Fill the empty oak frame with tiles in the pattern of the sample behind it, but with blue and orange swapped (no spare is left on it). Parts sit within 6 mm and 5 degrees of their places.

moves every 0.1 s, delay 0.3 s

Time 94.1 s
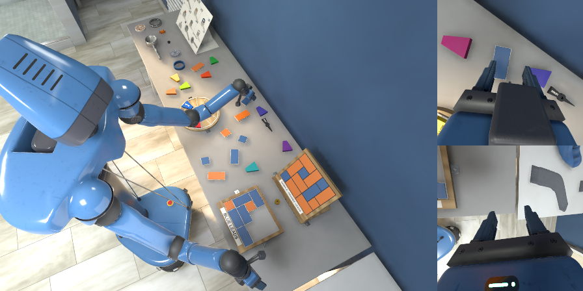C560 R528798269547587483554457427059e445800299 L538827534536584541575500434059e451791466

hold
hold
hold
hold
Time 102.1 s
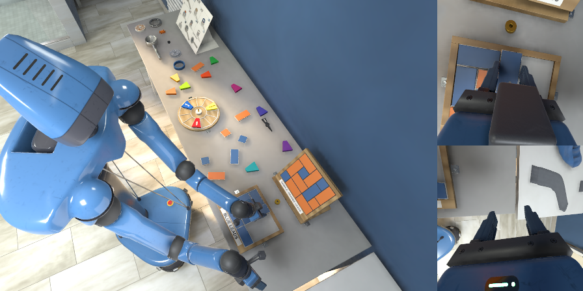C560 R528798269546587483554457427059e445800299 L542833349551583523541499409046e449791385

hold
hold
hold
hold
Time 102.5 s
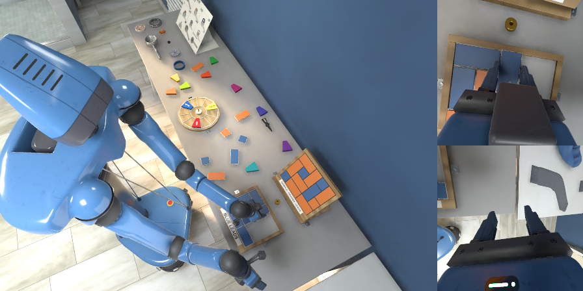C560 R528798269546587483554457427059e445800299 L542835349551583523541499409046e449791385

hold
hold
hold
L499491501
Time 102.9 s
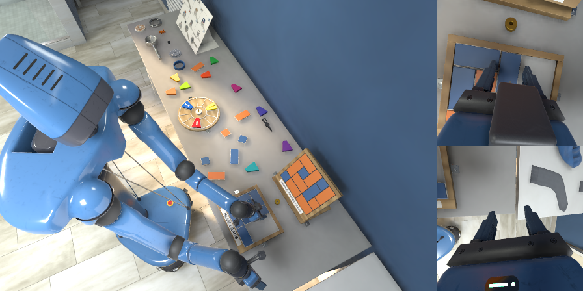C560 R528798269546587483554457427059e445800299 L542835349551583522541499409059e449791385

L497482503
L487476512500501500500
L476476523500504501500
L468482531500507501500
L463491536500509502500
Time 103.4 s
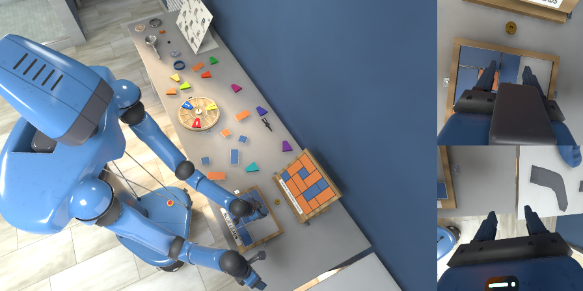C560 R528798269546587483554457427059e445800299 L539828351552583522541499409059e447794387

L462497537500510502500
L461500537500510502500
L461501537501510502500
L461501537501510502500
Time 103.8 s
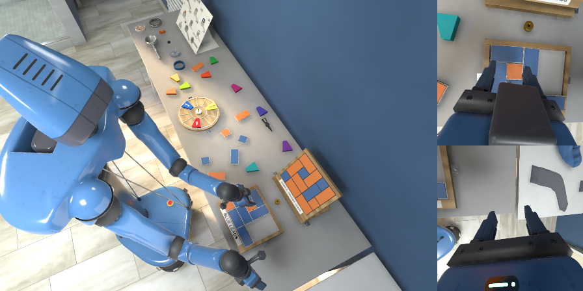C560 R528798269546587483554457427059e445800299 L526823364552584515530499405059e438804396

L462501537500510502500
L462502536500510502500
L463504534500509502500
L465507533500509502500
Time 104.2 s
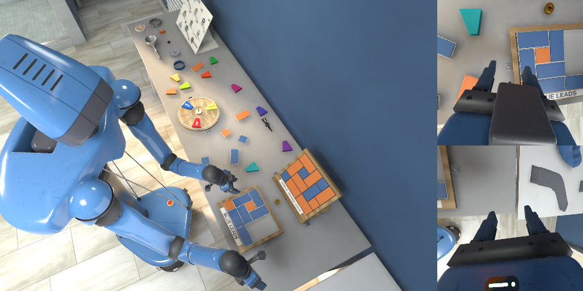C560 R528798269546587483554457427059e445800299 L507823382552585506513499401059e419817413

L469514529500507501500
L474519524501504501500
L484520516
L493518507
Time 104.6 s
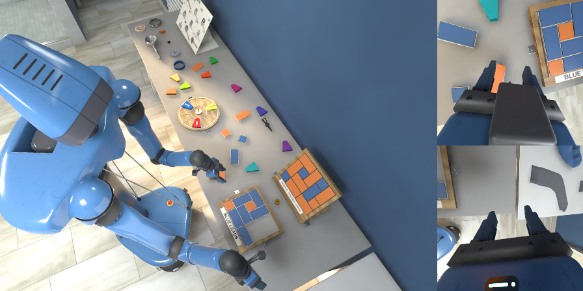C560 R528798269546587483554457427059e445800299 L492827396551586499500499400059e402821424

L498511502500500500500
hold
hold
hold
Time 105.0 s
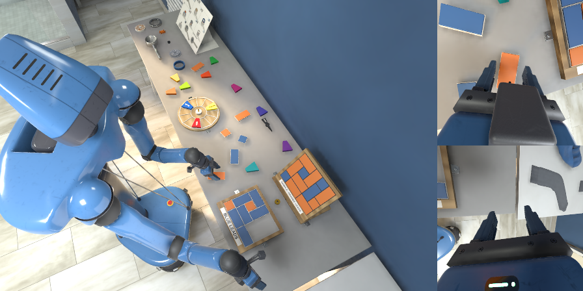C560 R528798269547587483554457427059e445800299 L488834400550586499498500400059e394821428

hold
L500504500
L500509501
L500511501
L500510500
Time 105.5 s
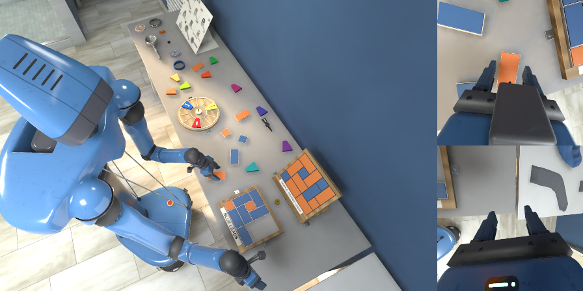C560 R528798269546587483554457427059e445800299 L488835400550586499498500400059e393821428

L499507500
L499504500
hold
hold
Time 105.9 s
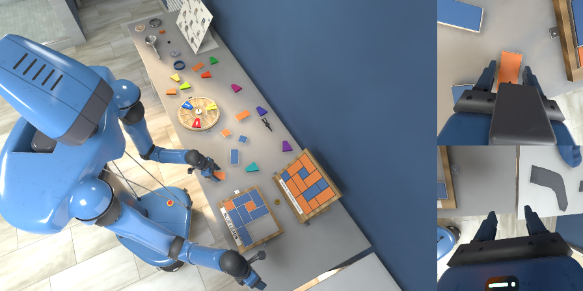C560 R528798269546587483554457427059e445800299 L488839400550586499498500400059e391821429

L500500500500500500476
hold
hold
hold
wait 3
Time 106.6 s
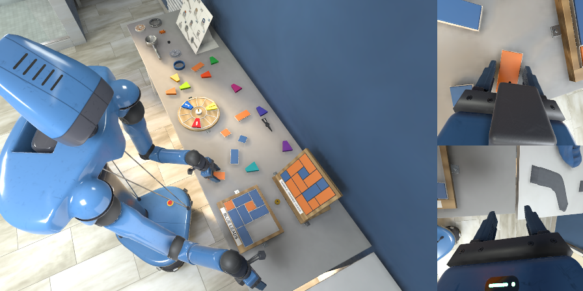C560 R528798269546587483554457427059e445800299 L488839400550587499498500400054e391821429

hold
L500491500
L501482498
L507471491500499500500
L514465481500497501500
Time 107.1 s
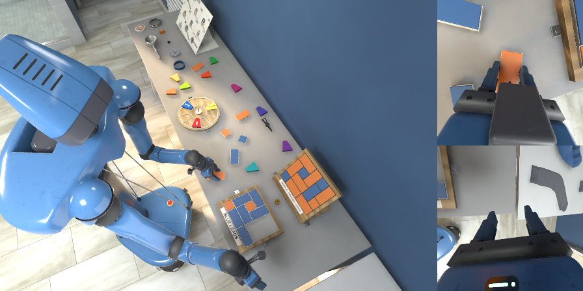C560 R528798269546587483554457427059e445800299 L488839400550587499498500400046e391821429

L522471470500494501500
L527483462500492500500
L529492459500491499500
L530496458500491500500
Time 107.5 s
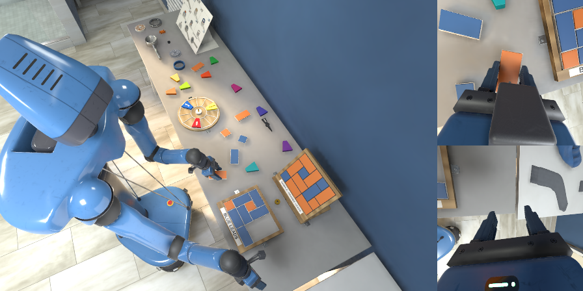C560 R528798269547587483554457427059e445800299 L492826394550587500502500400046e406820422

L530498458500492500500
L530499458499492499500
L530500458499491499500
L530500458500491500500
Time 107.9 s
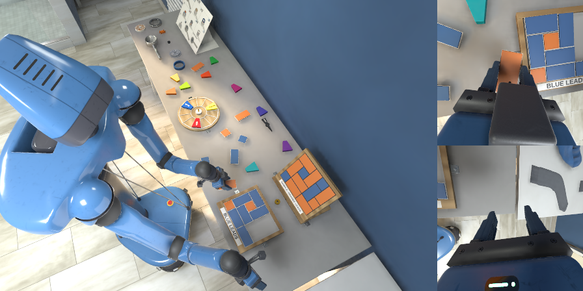C560 R528798269546587483554457427059e445800299 L505823376549587508515500401046e423815408

L530500458500492500500
L529500459499492499500
L529501461499492499500
L528504462499493500500
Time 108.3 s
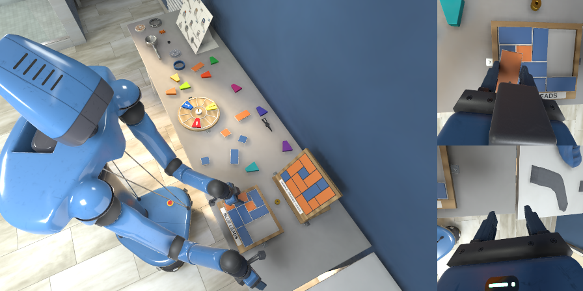C560 R528798269546587483554457427059e445800299 L517823360548587514527500404046e433807397

L525509465499494500500
L521514469499496500500
L514516480
L507515492
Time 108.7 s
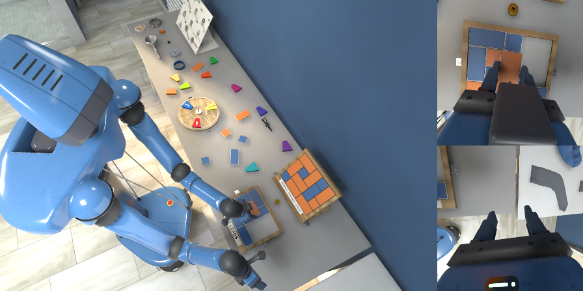C560 R528798269546587483554457427059e445800299 L531825340546587520540500408046e447788380

L502511498
hold
L500501501
hold
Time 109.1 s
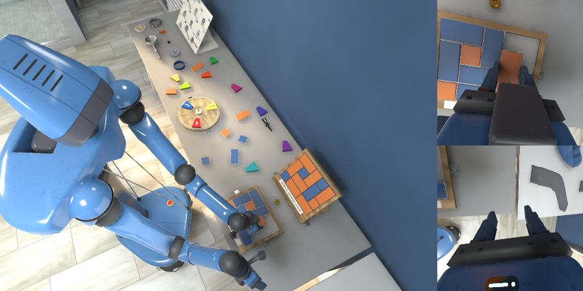C560 R528798269546587483554457427059e445800299 L536831333545587521542500409046e451780375

hold
hold
hold
L500502501500499499500
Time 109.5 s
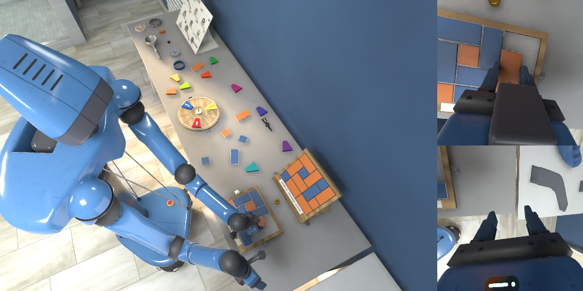C560 R528798269546587483554457427059e445800299 L536832333545587521542500409046e451780375

L500505501
L499506500
L499505500
L500504500
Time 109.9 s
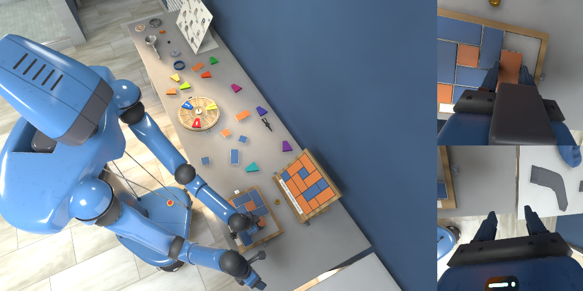C560 R528798269546587483554457427059e445800299 L536833333546586521543499410046e451780375

L500503501500500500513
hold
hold
hold
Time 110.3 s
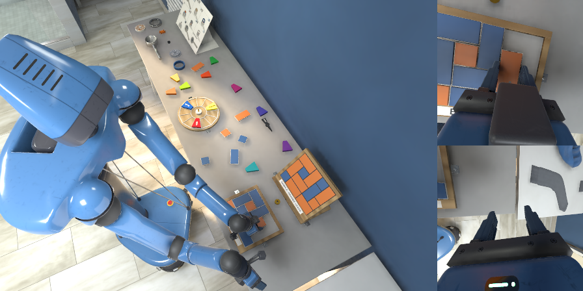C560 R528798269546587483554457427059e445800299 L536835333546586521543499410046e451781375

hold
hold
hold
hold
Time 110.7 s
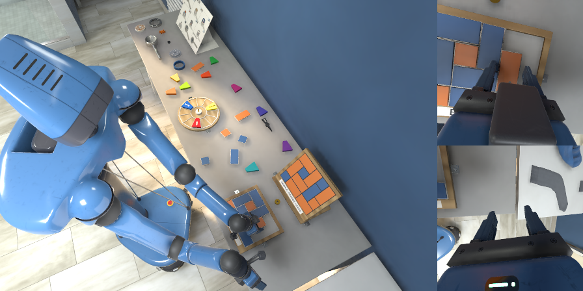C560 R528798269546587483554457427059e445800299 L536835333546586521543499410059e451781375

L500491500
L499483503
L496476516
L492475531501499500500
L489482543501498500500
L487490549500498500500
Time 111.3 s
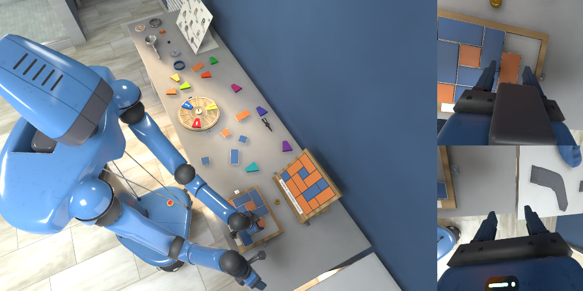C560 R528798269546587483554457427059e445800299 L536830334546586521543499410059e451781376

L486496552500498500500
L486499553501497500500
L487501553501497500500
L487501552501497500500
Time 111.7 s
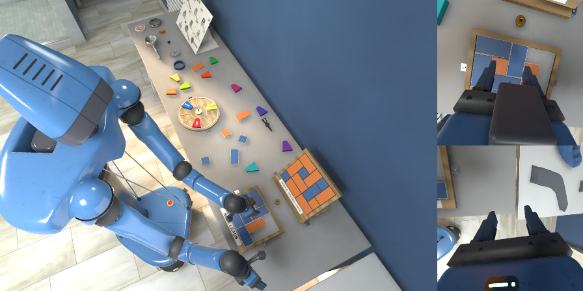C560 R528798269546587483554457427059e445800299 L530823356545586522545499411059e444798390

L487500552501497500500
L487500552501497500500
L486500552501497500500
L486500552
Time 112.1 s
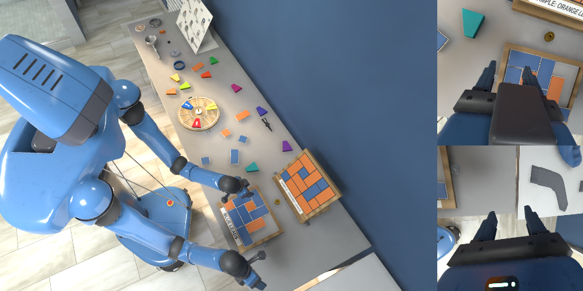C560 R528798269546587483554457427059e445800299 L525823376545586524548499412059e438805399

L487500552500497500500
L487500552500497500500
L487500551501497500500
L487500551501497500500
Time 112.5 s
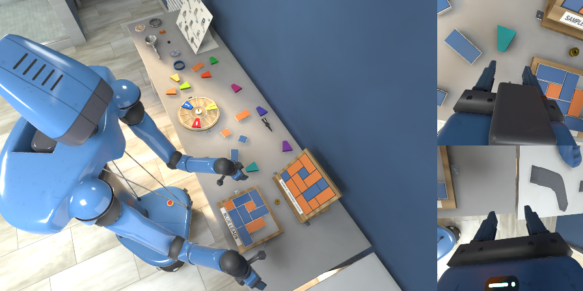C560 R528798269547587483554457427059e445800299 L519823399544586526551499414059e431812411

L487500551501497500500
L486500551
L486500552501498500500
L487500551500497500500
